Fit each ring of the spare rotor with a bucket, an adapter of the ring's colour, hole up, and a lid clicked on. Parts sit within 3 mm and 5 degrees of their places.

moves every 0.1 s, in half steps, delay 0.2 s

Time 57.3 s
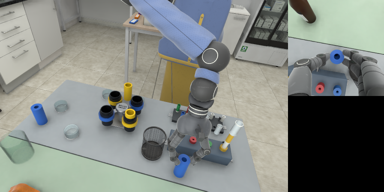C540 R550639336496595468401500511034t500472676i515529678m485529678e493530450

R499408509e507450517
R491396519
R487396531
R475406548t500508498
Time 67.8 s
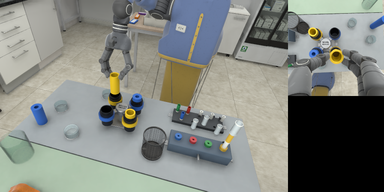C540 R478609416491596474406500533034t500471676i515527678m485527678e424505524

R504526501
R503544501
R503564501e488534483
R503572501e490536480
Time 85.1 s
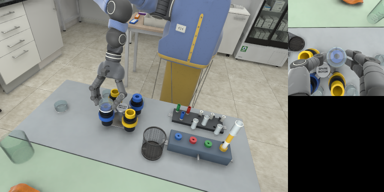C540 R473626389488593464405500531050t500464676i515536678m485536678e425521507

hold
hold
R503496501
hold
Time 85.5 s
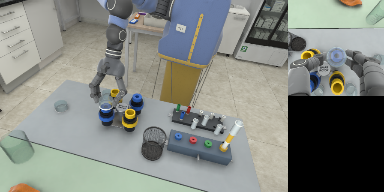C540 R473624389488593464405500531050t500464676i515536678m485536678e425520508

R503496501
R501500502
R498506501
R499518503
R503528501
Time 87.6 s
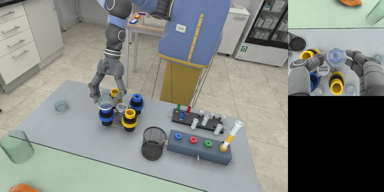C540 R472624389489593464405500531050t500464676i515536678m485537678e425520508

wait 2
R504500501
R506506500
R506518500
R504526501
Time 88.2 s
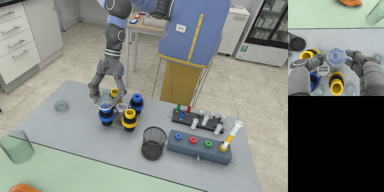C540 R472624389489593464405500531050t500464676i515536678m485537678e425520508

R503526501
R503516501500500500500
R503506501
hold
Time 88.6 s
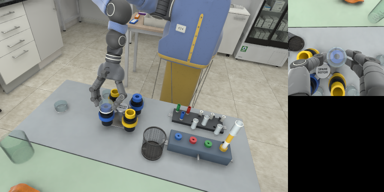C540 R473629389489593464405500531050t500464676i515536678m485537678e425523507

hold
hold
R501490504
R501476504
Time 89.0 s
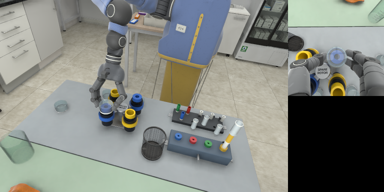C540 R473629389488593464405500531050t500464676i515536678m485537678e425523506

R503468501e500486508
R504468501
R504478501
R503490501
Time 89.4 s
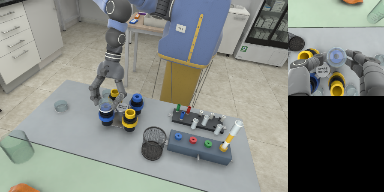C540 R472626389489593464405500531050t500464676i515536678m485537678e425521507

hold
hold
hold
hold
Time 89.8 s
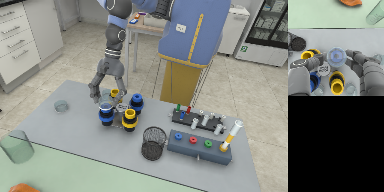C540 R472624389489593464405501531050t500464676i515536678m485537678e425520508

R503500503
R503506503
R501518502
R503528501
R503526501
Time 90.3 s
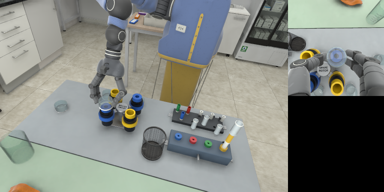C540 R472625389489593464405501531050t500464676i515536678m485537678e425520508

R503516501t500524493i500479494m500479494
R503506501
hold
hold
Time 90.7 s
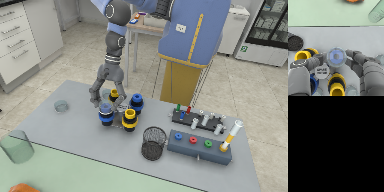C540 R472630389489593464405501531050t500464676i515536678m485536678e424523507

hold
R503508501
R503520503
R503524503
R503526501
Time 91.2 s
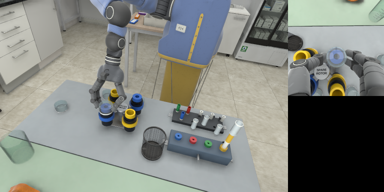C540 R472631389489593464405501531050t500463676i515536678m485536678e424524507

R503526501t500526492i500481496m500481496
R503522501
R503510501
R501496504
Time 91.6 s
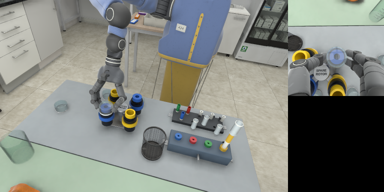C540 R472632389488592463405501531050t500464676i515536677m485536677e424525506

R501490504
R503486503e501492504
R503486503
R505488503
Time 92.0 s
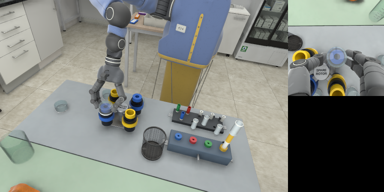C540 R472632389489593464405500531050t500464676i515537678m485537678e424525506

hold
hold
hold
R503502501t500519495i500484497m500484497
R503506501t500506499i500495499m500495499
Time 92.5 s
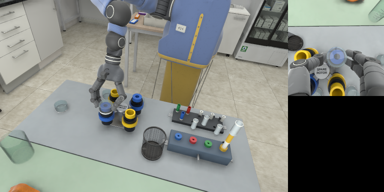C540 R472630389489593464405501531050t500464676i515537678m485537678e424523507

Rt500499500i500501500m500501500
Rt500498500i500502500m500502500
R504494501t500498500i500503500m500503500
R504490501t500497500i500504500m500504500
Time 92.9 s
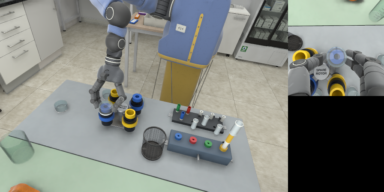C540 R472632389489593464405501531054t500462677i515538678m485538678e424524507

R503476501t500488500i500512500m500512500
R499458503t500489500i500510500m500510500
R484438509500502500500m500506500
R465432515i500502500
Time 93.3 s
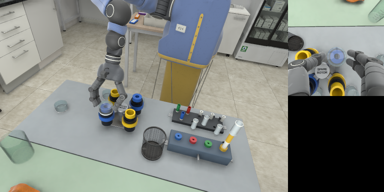C540 R472630389489593464405501531064t500457677i515543678m485543678e424523507

R439452525500504500500e479488548
R418484534502506499500
R411510536502506499500
R411526536501506502500
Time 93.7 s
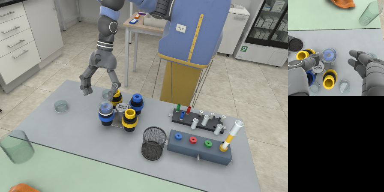C540 R462618393488593464406501533077t500450676i515550678m485549678e422519515

R415532535501506502500
R417534536501506502500e467532550
R415534537501506502500e469530549
R415534537500508500500e470532551
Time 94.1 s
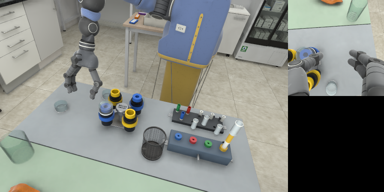C540 R443624400487593466407501537077t500450676i515550678m485549678e414524526

R416536534500508500500e472536546
R416538534501506502500e474540544
R424544532501506502500e478534538
R437550528499506503500
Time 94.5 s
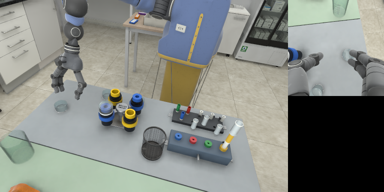C540 R424632408485593466409501542077t500450676i515550678m485549678e408530537

R461548516
R482542510500502500500
R497524503500502500500
R503510501
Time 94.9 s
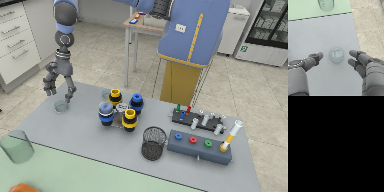C540 R412642412484593467411500545077t500450676i515550678m485549678e404537543

hold
hold
hold
R503514501t500505500i500495500m500495500
R504532501
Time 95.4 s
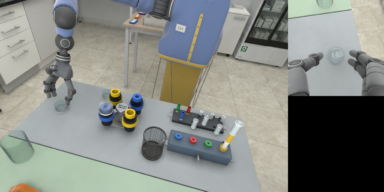C540 R411646413483593467411500545077t500450676i515550678m485549678e403539543

R504542501t500505500i500495500m500495500
R504538499t500505500i500495500m500495500
R502528499t500505500i500495500m500495500
R503516501t500505500i500495500m500495500
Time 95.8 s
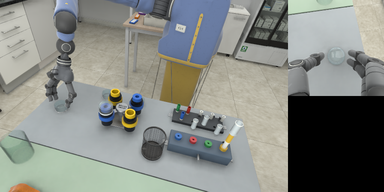C540 R411650413483593467411500546070t500454677i515546678m485545678e403542542

R503506503t500505500i500495500m500495500
Rt500505500i500495500m500495500
Rt500505500i500495500m500495500
Rt500501500i500499500m500499500
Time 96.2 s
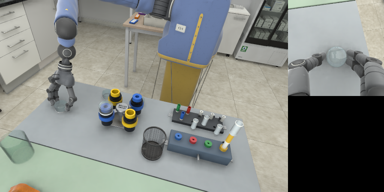C540 R411657412483593467411500546059t500459677i515540678m485540678e403544541

Rt500509498i500493498m500493498
Rt500519495i500486497m500486497
Rt500526492i500481495m500481495
hold
Rt500525492i500480495m500480495
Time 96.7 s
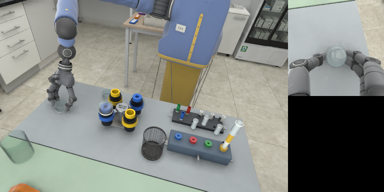C540 R411657412483593467411500545052t500462677i515537678m485537678e403544542

hold
R504494501
R504478501e502490499
R507456502
R521434502500498500500
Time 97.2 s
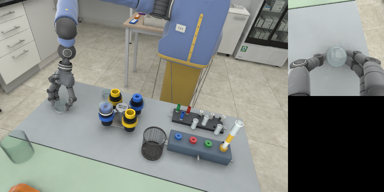C540 R411657412483593467411500546050t500464676i515537678m485536678e403544542

R540424502
R561426502500496500500
R579434505502494499500e513464490
R590446506502494499500
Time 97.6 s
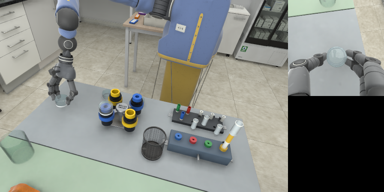C540 R415645413484593466411501545050t500464676i515537678m485536678e404539543

R595452504
R595458504502496499500
R598460505502494499500e518470471
R598462505502494499500e520468471
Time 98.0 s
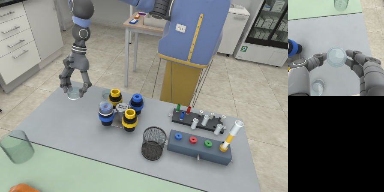C540 R433633414485593466409500541050t500464676i515537678m485536678e407531540

R598462505502494499500e520470471
R598460505502494499500e522472468
R596460506502494499500e523470468
R596464506501494497500e525472467
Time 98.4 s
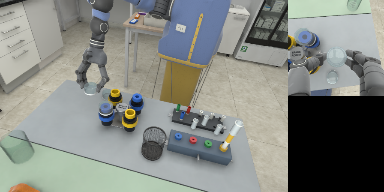C540 R451627414486593466408500538050t500464676i515537678m485536678e411524534

R589470504e525476467
R566488503500496500500e518488471
R543508503
R520518502
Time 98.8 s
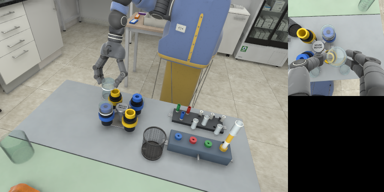C540 R473619416488593466406500534050t500464676i515537678m485536678e417516526

R506514500
R504508501
R505502503
R504500501
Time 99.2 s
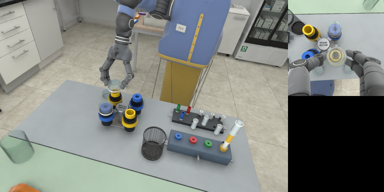C540 R478621416488593466406500533050t500464676i515537678m485536678e419517522

R503498501
hold
hold
R506504500
R508512500502500499500
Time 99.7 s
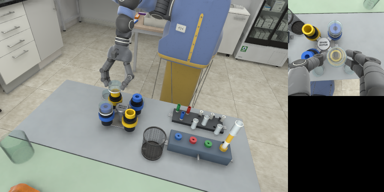C540 R479622416488593466406500533050t500464676i515537678m485536678e419517522

R506524498
R502532499
R503528501
R503518503
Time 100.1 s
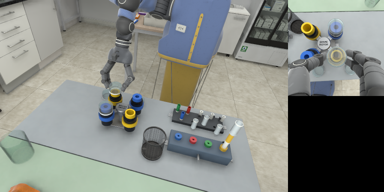C540 R479624416489594467406500533050t500464676i515537678m485536678e419519521

R503508503
hold
hold
R503508501e498504501
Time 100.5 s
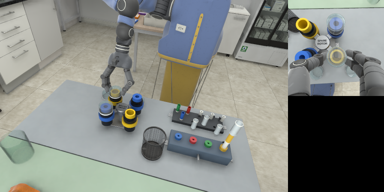C540 R479630416489594467406500533050t500464676i515537678m485536678e418521519

R503520501
R504524501
R503526501
R503526501
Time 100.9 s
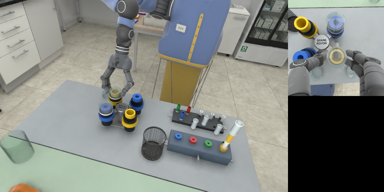C540 R479632416489594467406500533050t500464676i515537678m485536678e418521519

R503522501
R503510501
R503496501
R503490501
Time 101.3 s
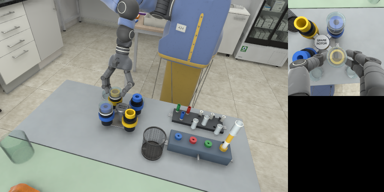C540 R479632416488593466406500533050t500464675i515537677m485537677e418522518

R503486501
hold
R505488503
hold
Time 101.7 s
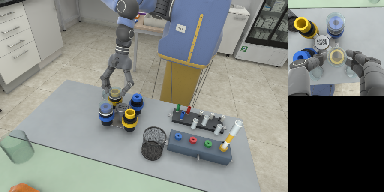C540 R479632415489594467406500533050t500464676i515537678m485537678e418522519

hold
hold
R503502501t500518495i500485497m500485497
R503506501t500506499i500495499m500495499
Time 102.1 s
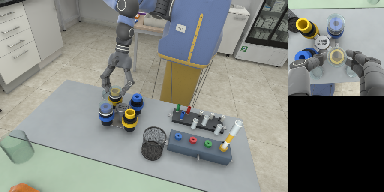C540 R479630416489594467406500533050t500464676i515537678m485537678e418521519

R503504501t500499500i500501500m500501500
Rt500498500i500502500m500502500
Rt500498500i500503500m500503500
R504490501t500497500i500504500m500504500
